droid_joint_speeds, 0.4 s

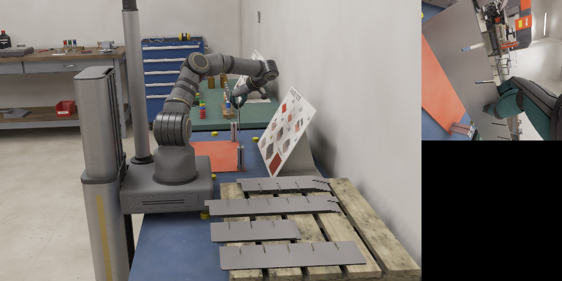R joints 104 -50 124 72 -95 -103 18, 306 440 1000, -1 53 -85, -99 10 7, 0, tips 12 34 104, 19 44 105, 5 45 105. Torso joints 526. Base. Camera 140 -1302 1444, 3 95 -32, 100 -4 -3

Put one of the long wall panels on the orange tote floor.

[0.02, -0.10, 0.03, -0.04, 0.03, -0.03, -0.10, 1.00, 0.000, 0.000, 0.000, 0.000, 0.000, 0.000, 0.000, 0.000, 0.000, 0.000, 0.000, 0.000, 0.000]
